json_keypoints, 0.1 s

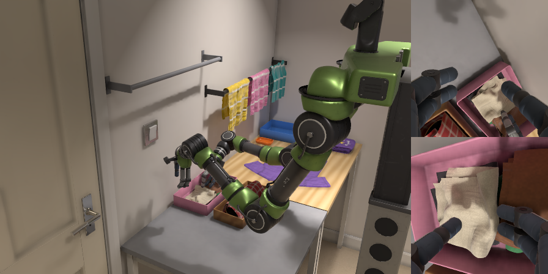R 659 -170 70, 18 38 -91, 0 -92 -38, 40, tips 0 -29 145, 12 28 146, -12 28 146. L 656 60 202, 26 -10 -96, 76 -59 27, 50, tips 0 34 145, 12 -33 147, -12 -33 147. Base. Camera -125 1218 951, 46 -81 -37, -87 -50 1
{"right": {"points": [638.0, -214.9, 178.9, 659.2, -141.7, 81.3, 659.1, -197.4, 58.2], "thumb": [0.0, -29.3, 145.0], "index": [11.5, 28.0, 146.3], "middle": [-11.5, 28.1, 146.3]}, "left": {"points": [624.4, 71.5, 317.4, 682.7, 39.1, 211.6, 629.0, 80.5, 192.7], "thumb": [0.0, 34.2, 145.2], "index": [11.5, -33.2, 146.5], "middle": [-11.5, -33.3, 146.5]}, "base": [0.0, 0.0, 0.000]}

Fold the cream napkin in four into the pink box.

{"right": {"points": [637.7, -213.7, 181.1, 658.6, -142.7, 81.9, 658.5, -199.0, 60.0], "thumb": [0.0, -29.7, 145.0], "index": [11.5, 28.1, 146.2], "middle": [-11.5, 28.0, 146.4]}, "left": {"points": [624.3, 71.5, 317.5, 682.6, 39.0, 211.7, 628.8, 80.6, 192.8], "thumb": [0.0, 34.1, 145.2], "index": [11.5, -33.6, 146.4], "middle": [-11.5, -33.8, 146.4]}, "base": [0.1, 0.0, 0.000]}
